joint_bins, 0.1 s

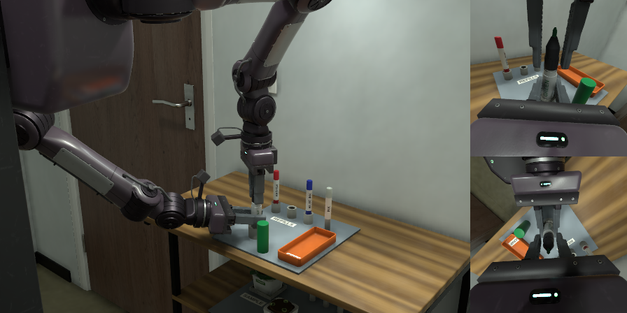R joints 91 20 -136 85 -45 5 -159, 482 -146 112, 0 0 -100, 70 71 0, 31. L joints 16 1 -68 46 17 22 -154, 486 -150 57, 67 -72 -18, -73 -68 0, 23. Torso joints 945. Base. Camera -541 -726 639, 80 50 -34, 52 -85 -1

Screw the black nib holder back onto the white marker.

128 128 128 128 128 128 127 0 128 128 128 128 128 128 128 0 128 128 128 128
